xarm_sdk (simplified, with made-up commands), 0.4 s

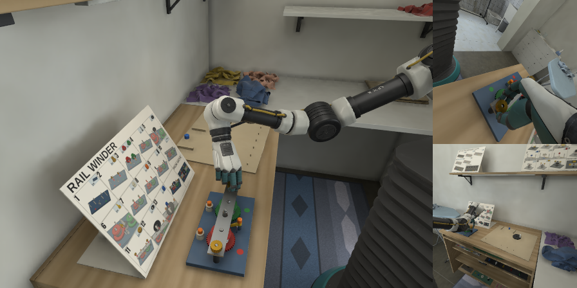R 561 -306 82, 1 1 -100, 7 100 1, 25, tips 15 27 125, 24 69 126, 6 65 126, -10 40 66, -21 39 60. Base. Camera 827 284 642, -29 -79 -54, -94 34 0
arm.set_servo_cartesian([561.4, -306.0, 82.0, 179.5, 0.3, 176.2])
arm.set_gripper_position(222)
arm.move_thumb(15.3, 26.9, 124.8)
arm.move_index(23.5, 68.6, 125.8)
arm.move_middle(6.2, 65.4, 126.0)
arm.move_ring(-10.2, 40.1, 66.1)
arm.move_little(-21.0, 38.9, 59.6)
base.move(0.0, 0.0, 0.0)

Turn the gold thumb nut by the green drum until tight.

arm.set_servo_cartesian([559.9, -307.3, 81.6, 179.9, -0.1, 163.1])
arm.set_gripper_position(58)
arm.move_thumb(17.9, 54.2, 115.2)
arm.move_index(21.9, 49.9, 120.6)
arm.move_middle(6.0, 51.6, 120.1)
arm.move_ring(-10.2, 40.0, 61.9)
arm.move_little(-20.3, 40.0, 55.3)
base.move(0.0, -0.1, 0.0)
